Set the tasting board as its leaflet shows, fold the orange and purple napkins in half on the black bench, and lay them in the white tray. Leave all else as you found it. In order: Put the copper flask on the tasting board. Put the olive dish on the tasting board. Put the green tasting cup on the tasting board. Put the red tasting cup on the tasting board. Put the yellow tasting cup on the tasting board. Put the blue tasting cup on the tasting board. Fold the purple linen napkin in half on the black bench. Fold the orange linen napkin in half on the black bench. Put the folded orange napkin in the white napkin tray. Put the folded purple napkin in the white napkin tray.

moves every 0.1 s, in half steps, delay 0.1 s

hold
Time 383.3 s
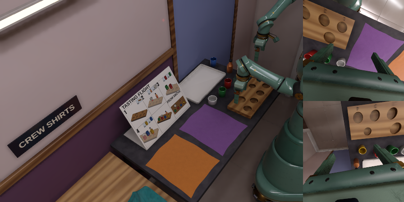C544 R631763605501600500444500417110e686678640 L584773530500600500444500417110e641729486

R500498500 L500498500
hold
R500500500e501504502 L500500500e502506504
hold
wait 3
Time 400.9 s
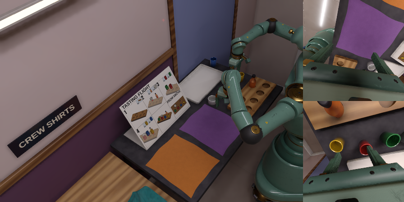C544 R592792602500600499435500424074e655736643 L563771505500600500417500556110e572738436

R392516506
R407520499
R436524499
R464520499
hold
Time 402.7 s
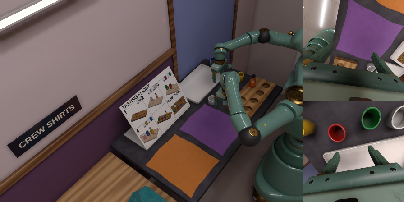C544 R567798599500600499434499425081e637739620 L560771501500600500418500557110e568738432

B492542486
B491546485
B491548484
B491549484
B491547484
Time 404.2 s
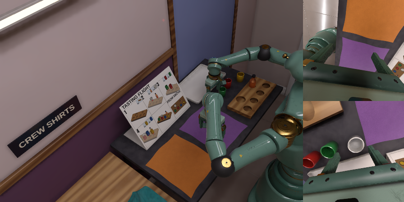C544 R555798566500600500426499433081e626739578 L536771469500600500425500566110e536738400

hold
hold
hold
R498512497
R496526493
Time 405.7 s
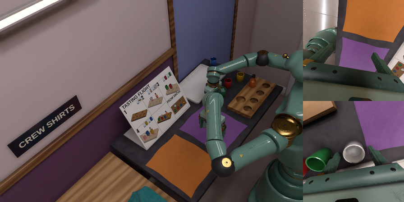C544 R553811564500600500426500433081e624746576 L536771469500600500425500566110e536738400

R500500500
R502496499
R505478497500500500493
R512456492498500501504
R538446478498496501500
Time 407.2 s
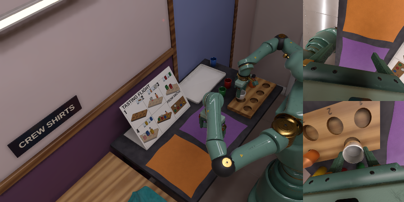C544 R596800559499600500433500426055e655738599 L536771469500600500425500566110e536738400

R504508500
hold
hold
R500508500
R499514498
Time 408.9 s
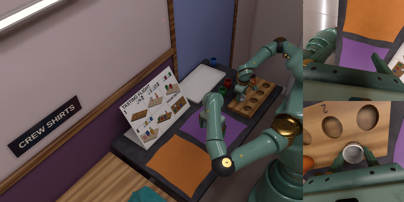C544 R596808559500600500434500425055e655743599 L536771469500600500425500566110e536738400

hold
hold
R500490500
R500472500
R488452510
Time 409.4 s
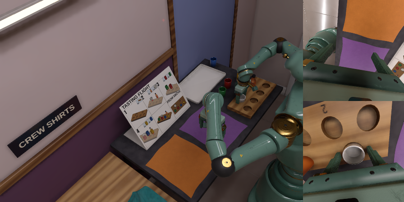C544 R596809558500600500434500425074e655743599 L536771469500600500425500566110e536738400

R469442525
R448450541500500500497
R432472553e466488484
R426488559
R425494560
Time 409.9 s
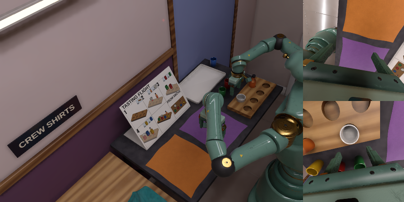C544 R586797567501600500434500425071e651737597 L536771469500600500425500566110e536738400

R435498551
R455506534
R476510518
hold
hold
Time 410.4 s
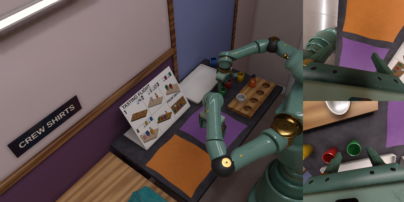C544 R571798578500600500434500425071e642737592 L536771469500600500425500566110e536738400

hold
R500522500
R500544500
R500552500
R500544500
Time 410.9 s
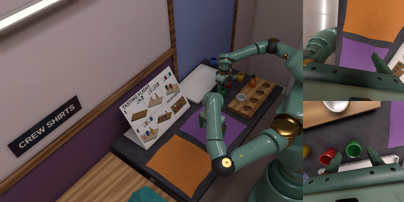C544 R571803578500600500434500425071e642739592 L536771469500600500425500566110e536738400

R500526500
R502508499
hold
R502498499500500500468
hold
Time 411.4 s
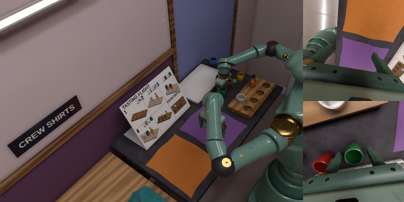C544 R571809578500600500434500425071e642743592 L536771469500600500425500566110e536738400

R500498500
hold
R500494500
R502474499500500500493
R504452495
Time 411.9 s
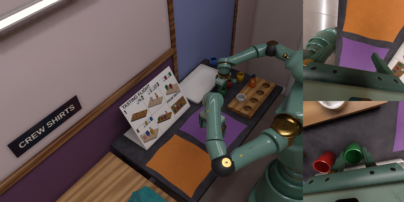C544 R571808578500600500434500425045e641743592 L536771469500600500425500566110e536738400

R516430480500500500504
R530424462
R548444438e529476515
R562472419
R568488413
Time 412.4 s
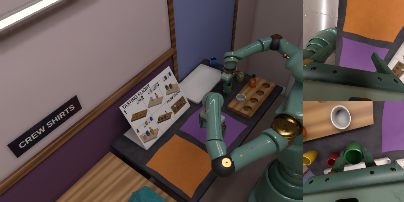C544 R579793568499600501434500425045e646734594 L536771469500600500425500566110e536738400

R567490412
R569490411
R569494411
R561510421
R549528435
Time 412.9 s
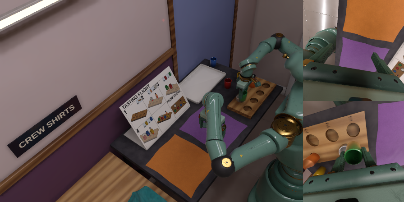C544 R595790547500600501434500425045e649733596 L536771469500600500425500566110e536738400

R529540460
R512540482
R506526494
hold
hold
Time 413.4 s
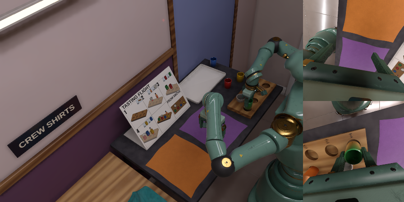C544 R602799538500600500434500425045e646739595 L536771469500600500425500566110e536738400

hold
R500506500e501514502
R500514500e501518502
R500518500
R500516500
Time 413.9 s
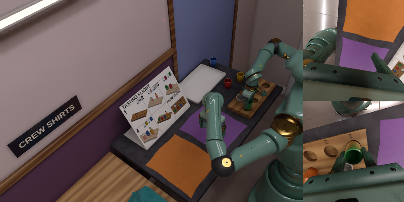C544 R601801538500600500434500425045e646741595 L536771469500600500425500566110e536738400

R500516500
R502516499
R502516499
R502514499
R500508500
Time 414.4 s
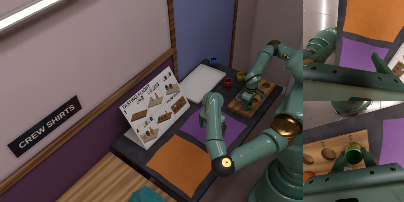C544 R601806538500600500434500425045e646744595 L536771469500600500425500566110e536738400

R500506500
hold
hold
R500506500498500501519
hold
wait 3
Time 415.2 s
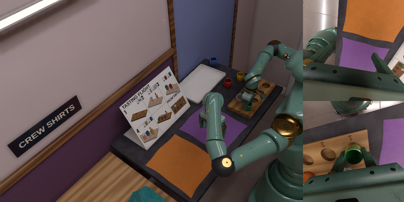C544 R601806538500600500434500425045e646744595 L536771469500600500425500566110e536738400

hold
hold
R502498499
R502488499
R502468499
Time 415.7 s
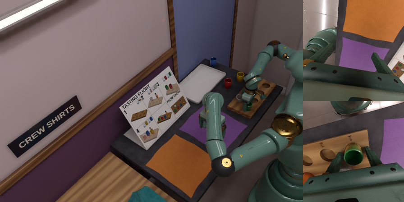C544 R601807538500600500434500425064e646745595 L536771469500600500425500566110e536738400

R498446508
R495430525500502500500
R486440549500504500500
R478470576502504499500
R474494593502504499503
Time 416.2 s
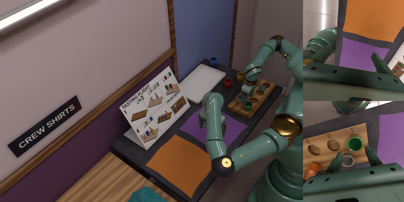C544 R600795542500600500433499425064e650736596 L536771469500600500425500566110e536738400

R473504598500504500500
R472506597500506500500
R472506597
R472506597503504501500e513506506
R473508598503506501500
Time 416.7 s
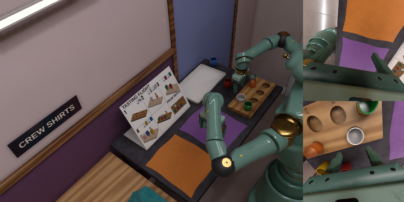C544 R592794569500600499430500429067e658734600 L536771469500600500425500566110e536738400

R473508598
R473506596501504502503
R477510579501504502500
R485516555
R491516530503502501500
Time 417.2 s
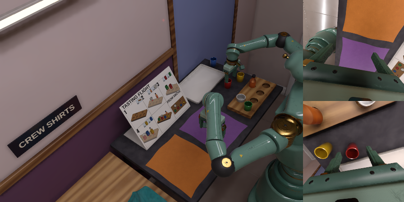C544 R585796594500600499427499432070e657736600 L536771469500600500425500566110e536738400

hold
hold
R502500499500500500500
hold
R500500500
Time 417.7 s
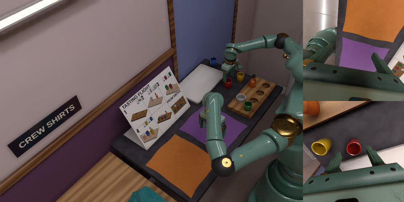C544 R584798597500600500427500432070e656737600 L536771469500600500425500566110e536738400

hold
R500510500
R502530499
R501546497
R499550498
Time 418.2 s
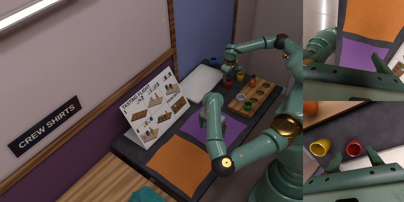C544 R584800598500600500426500432070e656738600 L536771469500600500425500566110e536738400

R500536500
R502516499
hold
hold
R501500502500500500469
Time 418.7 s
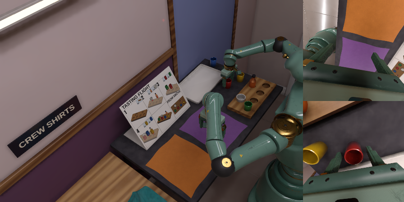C544 R584809597500600500427500432070e656742599 L536771469500600500425500566110e536738400

hold
hold
R502498499
R502486499
R502462496500500500494
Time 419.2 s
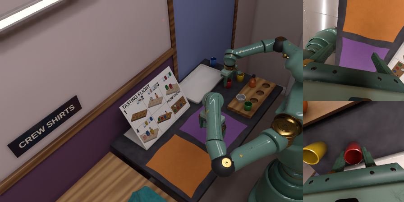C544 R584809597500600500427500432044e656743599 L536771469500600500425500566110e536738400

R514444481
R533438455500496500500
R548448431500494500500
R558466417500494500500
R564478411499494498500
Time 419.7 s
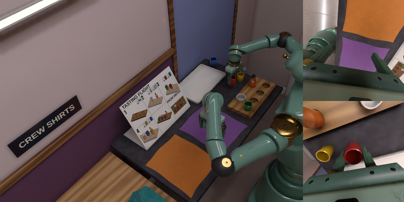C544 R590797589499600501428500431044e661735601 L536771469500600500425500566110e536738400

R565482408499494498500e529500508
R566484407499494498500
R566484407499494498500
R561494413
R554512425497496499500
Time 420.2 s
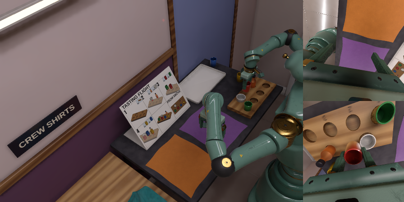C544 R605792568499600501431500427044e669734603 L536771469500600500425500566110e536738400

R538530445497496499500
R521540470
R509534487499498498500
R502516496
hold
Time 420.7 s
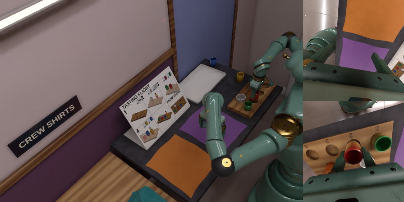C544 R615798553500600500434500425044e668739603 L536771469500600500425500566110e536738400

hold
R500506500
R500514500
R500518500
R500516500
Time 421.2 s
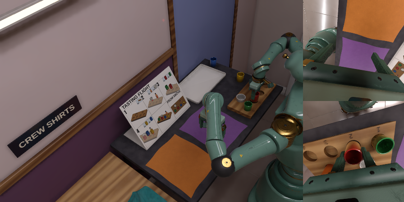C544 R615801553500600500434500425044e667740603 L536771469500600500425500566110e536738400

R500516500
R500516500
R502516499
R502514499
R502508499
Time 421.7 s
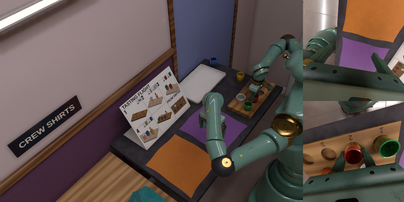C544 R615806553500600500434500425044e667742603 L536771469500600500425500566110e536738400

R500506500
hold
hold
R500506500500500500519
hold
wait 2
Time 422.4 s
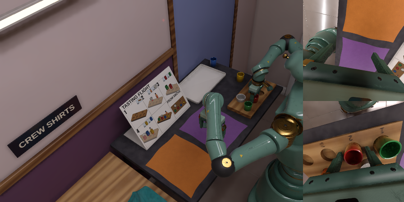C544 R615806553500600500434500425063e667743603 L536771469500600500425500566110e536738400

R500484500
R498462501
R486448519500502500500
R464448547500506500500
R446462571500508500503
